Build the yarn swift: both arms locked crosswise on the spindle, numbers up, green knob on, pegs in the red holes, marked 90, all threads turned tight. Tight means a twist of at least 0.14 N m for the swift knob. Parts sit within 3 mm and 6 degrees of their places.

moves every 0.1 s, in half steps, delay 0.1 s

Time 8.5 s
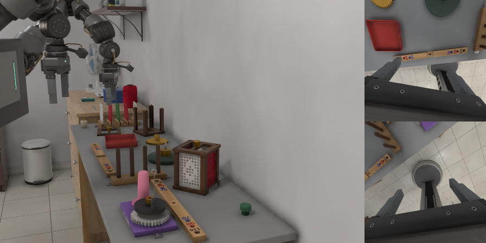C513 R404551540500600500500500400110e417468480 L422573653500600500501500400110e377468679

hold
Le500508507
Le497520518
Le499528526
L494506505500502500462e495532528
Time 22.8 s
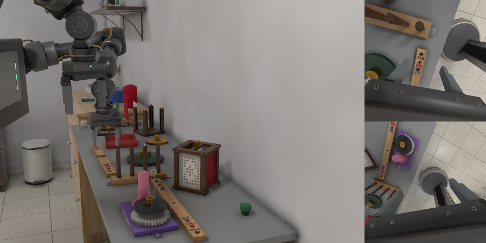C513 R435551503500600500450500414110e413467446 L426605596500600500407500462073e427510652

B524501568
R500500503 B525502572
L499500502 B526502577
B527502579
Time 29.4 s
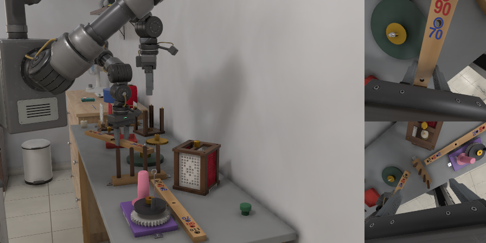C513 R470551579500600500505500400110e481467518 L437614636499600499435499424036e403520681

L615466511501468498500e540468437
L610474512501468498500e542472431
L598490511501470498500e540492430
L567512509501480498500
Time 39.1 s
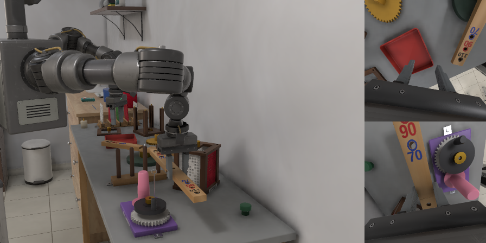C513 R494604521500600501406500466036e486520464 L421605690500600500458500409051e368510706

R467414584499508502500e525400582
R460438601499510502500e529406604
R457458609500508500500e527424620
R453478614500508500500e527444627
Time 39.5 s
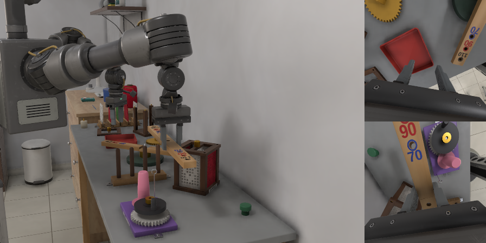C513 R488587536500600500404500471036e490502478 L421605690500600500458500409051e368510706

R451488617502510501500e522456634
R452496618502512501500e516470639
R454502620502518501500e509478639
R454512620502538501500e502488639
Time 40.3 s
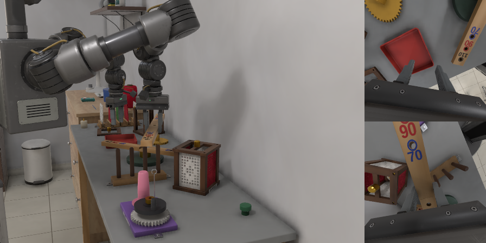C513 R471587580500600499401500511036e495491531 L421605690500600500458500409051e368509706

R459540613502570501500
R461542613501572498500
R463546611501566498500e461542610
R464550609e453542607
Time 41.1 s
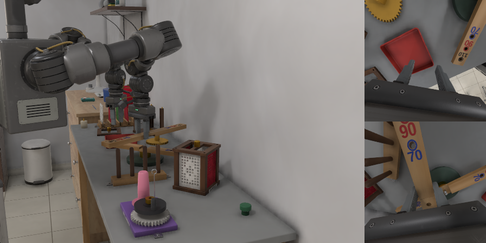C513 R457605623499600499423500564036e481507574 L421605690500600500458500409051e368509706

R487534550501464498500e468528541
R496518527501480498500e483512520
Re497506505
hold
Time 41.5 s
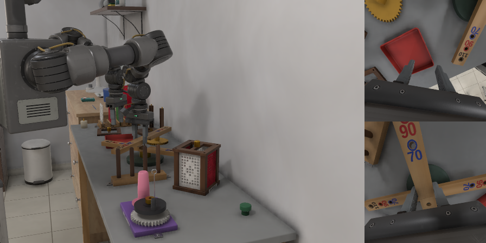C513 R454613634500600499410500543036e474514584 L421605690500600500458500409051e368509706

hold
hold
hold
R499504502
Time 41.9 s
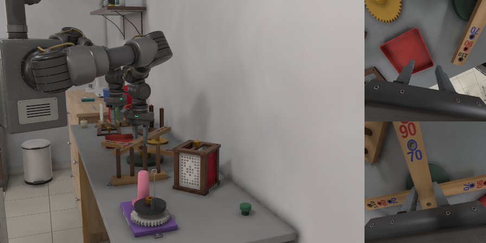C513 R454613634500600500409500542036e474514584 L421605690500600500458500409051e368509706

R499508502
R499514502
R500518500
R500520500
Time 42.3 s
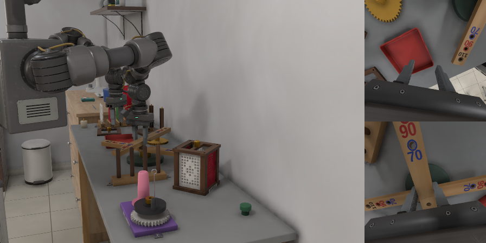C513 R454615634500600499409500542036e474516584 L421605690500600500458500409051e368509706

R500518500
R500510500
hold
hold
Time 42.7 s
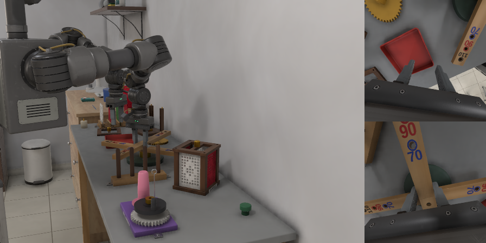C513 R454618634500600499409500542036e473518585 L421605690500600500458500409051e368509706

hold
R500502500
R500504500
R500508500
R501508498
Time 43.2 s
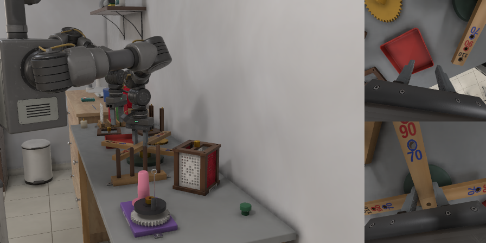C513 R454619634500600499409500542036e473519585 L421605690500600500458500409051e368509706

R503506500496500499500
R503504500492500497500
R502502501491500496500
R500504500
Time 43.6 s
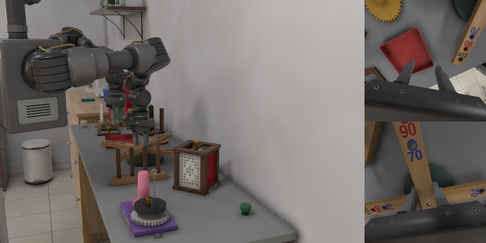C513 R454620634501600495409503542036e471520587 L421605690500600500458500409051e368509706

R500504500
R497504498
R495502497
R494502498
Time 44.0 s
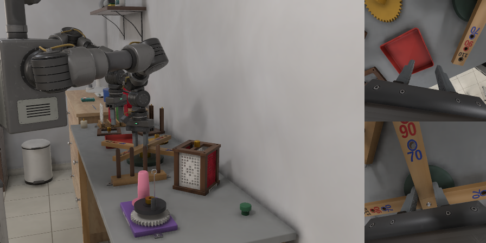C513 R454621634502600494409504542036e470520588 L421605690500600500458500409051e368509706

R496504499
R497506500502500501500
R500506500506500502500
R500506500508500503500
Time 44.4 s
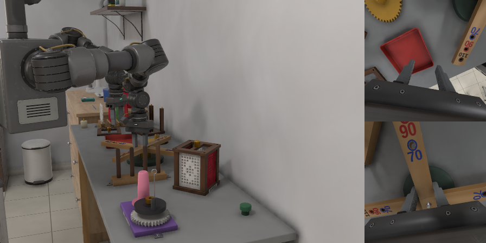C513 R454622634502600495409504542036e470521588 L421605690500600500458500409051e368509706

R500506500508500503500
R500506500506500502500
hold
R500500500
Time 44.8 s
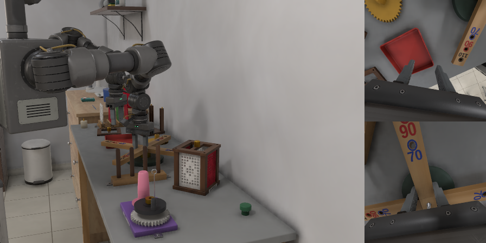C513 R454623634500600500409500542036e473522586 L421605690500600500458500409051e368509706

hold
hold
R500500500500500500515
hold
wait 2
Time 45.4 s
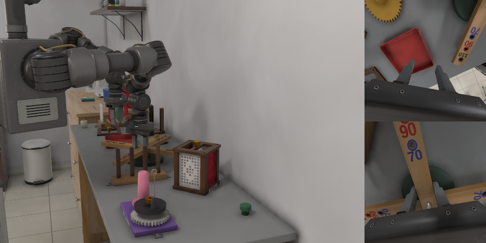C513 R454623634500600500409500542051e473522585 L421605690500600500458500409051e368509706

hold
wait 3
R500476500
R501450498
R506420492e511438481
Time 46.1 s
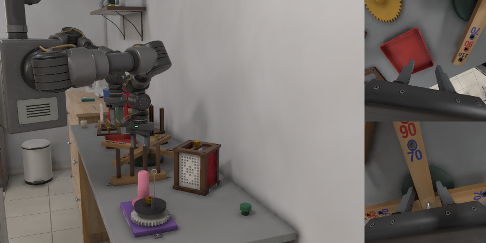C513 R454623634500600500409500542051e473522585 L421605690500600500458500409051e368509706

R515408479500498500507e518426468
R531410456500492500500e534424446
R546424432499486502500e545432427
R560442413499482502500e554444411
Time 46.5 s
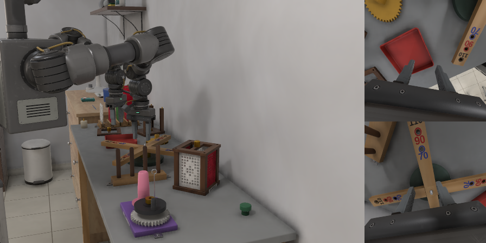C513 R458604629500600500408500539058e479506575 L421605690500600500458500409051e368509706

R567458403499482502500e554456404
R568466401500482500500
R568468401500482500500
R567468403500482500500
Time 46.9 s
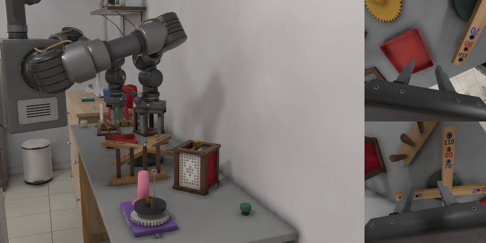C513 R469597613500600500404500529058e487499561 L421605690500600500458500409051e368509706

R568468401497482500500
R568468401498482499500
R570470402500482500500e516474391
R571476401500482500500
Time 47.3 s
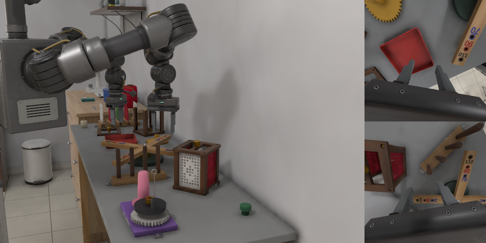C513 R482590594500600500402500517058e494494539 L421605690500600500458500409051e368509706

R571480401500482500500
R572486399497486500500
R573492402
R575500401498496499500
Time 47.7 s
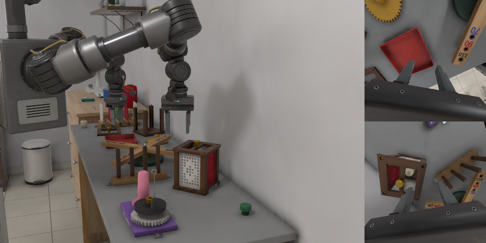C513 R496586574500600501400500506058e496492518 L421605690500600500458500409051e368510706

R574506403500496500500e495510410
R575514401500496500500
R576520404500496500500e496530426
R576530407498496499500e500546434
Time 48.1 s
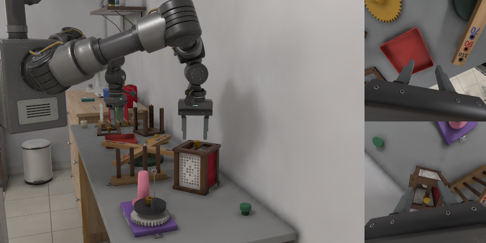C513 R510587555499600500400499503058e495495500 L421605690500600500458500409051e368509706

R577540413498494499500
R578550418498490499500
R575560423498484499500e504552471
R573568432501482498500e508564481
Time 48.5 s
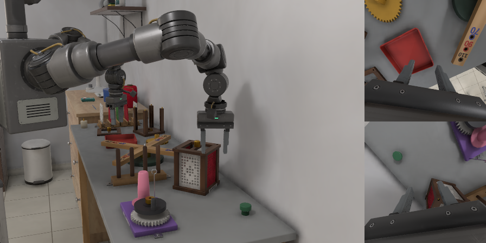C513 R525595538499600500400499499058e495503489 L421605690500600500458500409051e368509706

R571574435501482498500e510566490
R568574443500484497500e510562500
R560570450498486499500e510552510
R547558462498488499500e510546514
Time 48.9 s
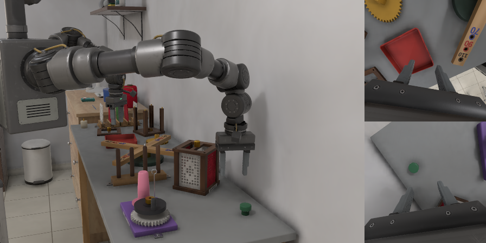C513 R539608525499600500401499487058e497515487 L421605690500600500458500409051e368509706

R536542474501490498500e506536512
R519522487e502524504
hold
hold
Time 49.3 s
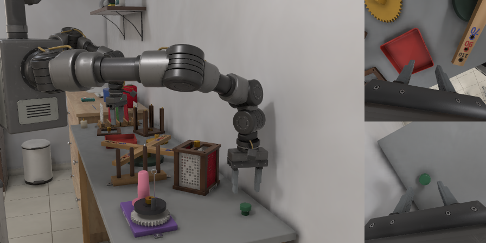C513 R546617518499600500402499481058e498522489 L421605690500600500458500409051e368510706

hold
hold
R500500500
hold
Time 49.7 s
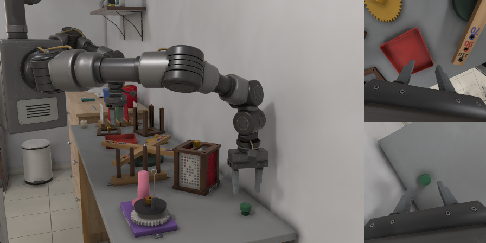C513 R546617518500600500402500481058e498523489 L421605690500600500458500409051e368510706

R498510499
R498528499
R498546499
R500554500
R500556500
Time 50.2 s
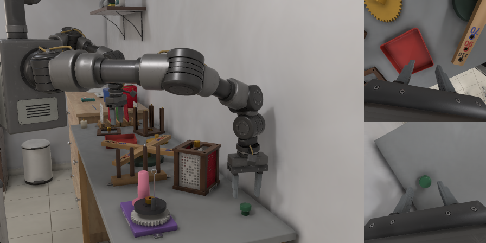C513 R546623518500600500402500481058e499527490 L421605690500600500458500409051e368510706

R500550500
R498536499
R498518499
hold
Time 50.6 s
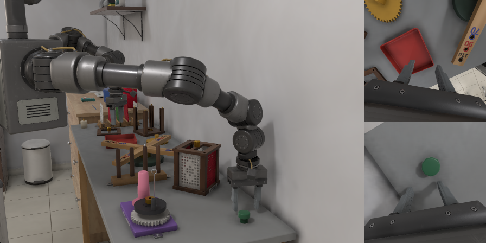C513 R546632518500600500402500481058e499531492 L421605690500600500458500409051e368509706

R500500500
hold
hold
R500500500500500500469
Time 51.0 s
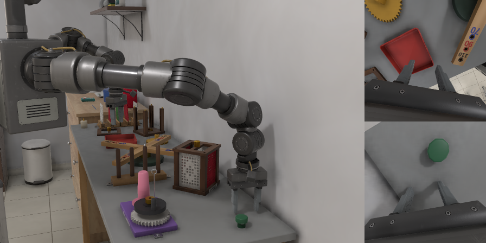C513 R546632518500600500402500481058e499531492 L421605690500600500458500409051e368510706

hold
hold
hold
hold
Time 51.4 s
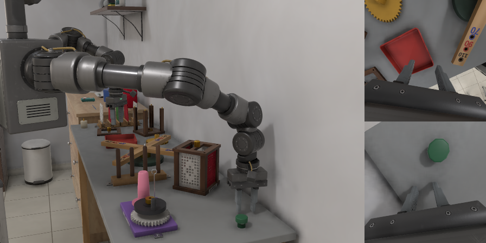C513 R546632518500600500402500481028e499531492 L421605690500600500458500409051e368510706

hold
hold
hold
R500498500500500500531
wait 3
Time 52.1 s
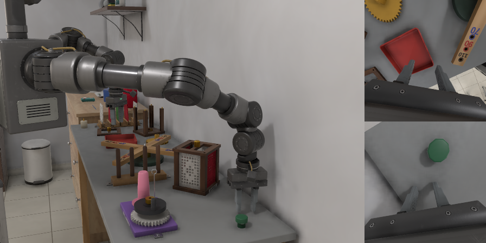C513 R546632518500600500402500481051e499531492 L421605690500600500458500409051e368510706

hold
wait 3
R500482500
R500464500
R500444500
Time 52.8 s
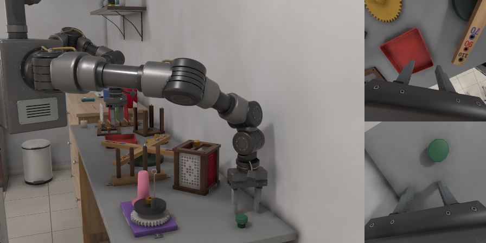C513 R546632518500600500402500481058e499531492 L421605690500600500458500409051e368510706

R498438499
R499442502
R500456500
R500474500
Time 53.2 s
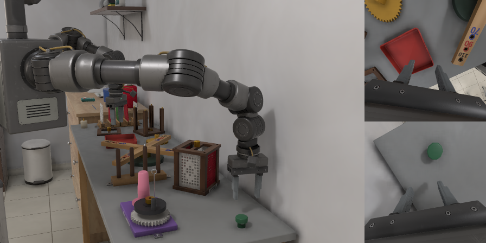C513 R546620518500600500402500481058e498525489 L421605690500600500458500409051e368510706

hold
hold
hold
R493500478
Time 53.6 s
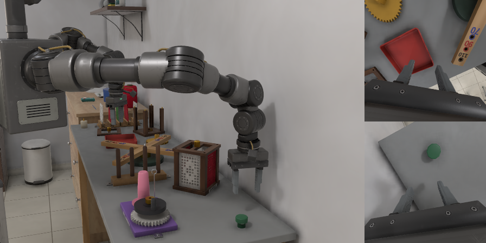C513 R546617518500600500402500481058e498523488 L421605690500600500458500409051e368510706

R485500455
R478500430
R474500420
R477500425
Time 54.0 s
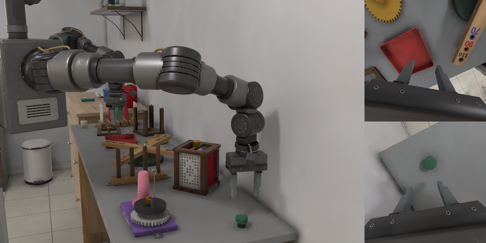C513 R543617509500600500402500481058e496523482 L421605690500600500458500409051e368510706

R482500443
R490500469
hold
hold
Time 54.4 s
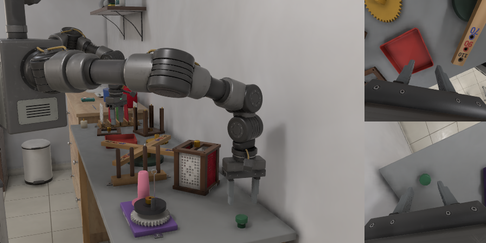C513 R540617499500600500402500481058e491523472 L421605690500600500458500409051e368510706

hold
hold
R498518499
R498538499
R498554499
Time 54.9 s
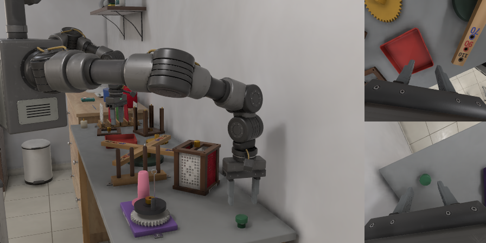C513 R540618499500600500402500481058e491524472 L421605690500600500458500409051e368510706

R502556501
R500552500
R500544500
R498528499
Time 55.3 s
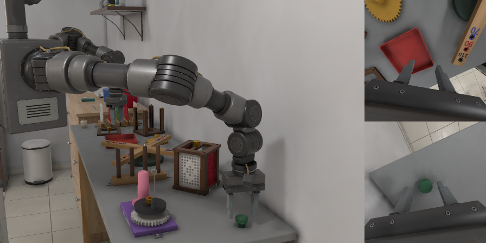C513 R540629499500600500402500481058e493528475 L421605690500600500458500409051e368510706

hold
hold
R500498500
hold
hold
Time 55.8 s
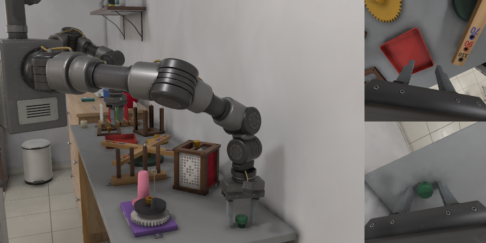C513 R540632499500600500402500481058e493530475 L421605690500600500458500409051e368510706

R500500500498500499469
hold
hold
hold
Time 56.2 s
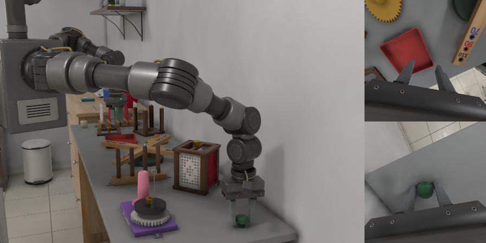C513 R540632499500600500402500481036e493530475 L421605690500600500458500409051e368510706

hold
hold
hold
R500500500500500500490
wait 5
R496480502500484500500
R487460508499466502500
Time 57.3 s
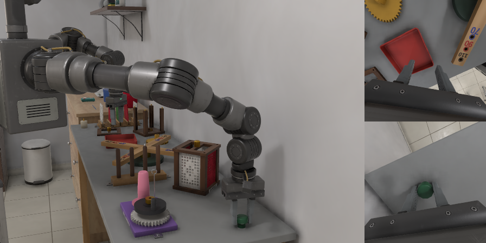C513 R540632499500600500402500480034e493530476 L421605690500600500458500409051e368510706

R463446528500458500500e489464477 Le500502500
R436448545500460500500
R417450561502462501500
R412452565500462503500
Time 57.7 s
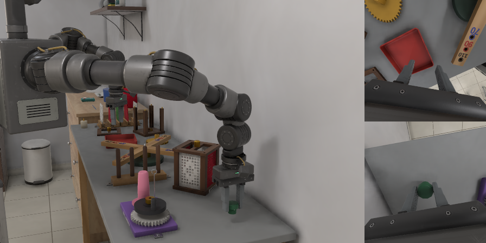C513 R532623505501600500411501455034e491525471 L421605690500600500458500409051e368510706

R410450568500460503500
R408452567499460502500
R407450569500460500500
R407450569499460502500e511472523
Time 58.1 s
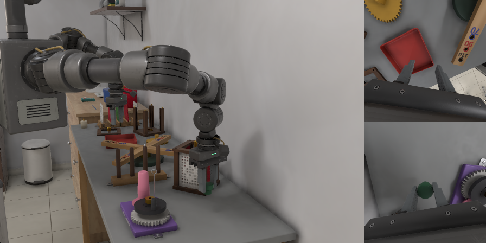C513 R515613518501600499425500433034e489521468 L421605690500600500458500409051e368510706

R407450571500460503500e516466533
R410454574500460503500e521462547
R414458579500458503500
R418460587499458502500
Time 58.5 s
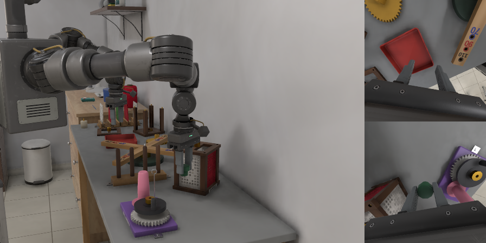C513 R497604531501600500446500416034e492515474 L421605690500600500458500409051e368510706

R424464593499458502500
R431468600502458501500
R437472605500458503500e522458621
R445478608500458503500e513462633
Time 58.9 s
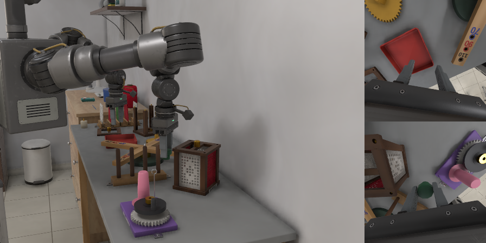C513 R482597552500600500475500403034e498506498 L421605690500600500458500409051e368510706

R453482614500460500500e507466635
R458488617502460501500e498482634
R464492619502460501500e490484628
R470496618502460501500e483492623
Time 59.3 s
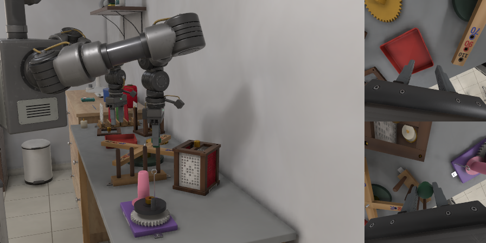C513 R474594574500600499502499400034e499501525 L421605690500600500458500409051e368510706

R471502620500462500500
R470506621500462500500
R471512620500466500500
R474518619503474500500
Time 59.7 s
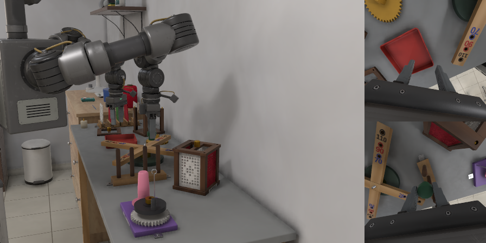C513 R469595595500600499525499403034e495501543 L421605690500600500458500409051e368510706

R473526616503494500500
R473530616503514500500
R473534613501526498500
R474538612501528498500
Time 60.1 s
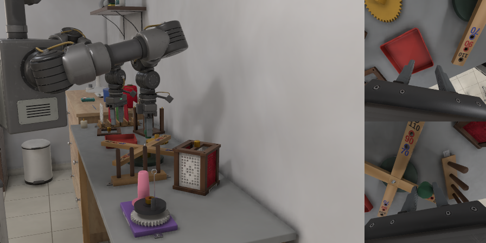C513 R464600618499600499527500404034e487506564 L421605690500600500458500409051e368510706

R477542604501526498500
R481542592501524498500
R485534573501520498500
R490526552501516498500
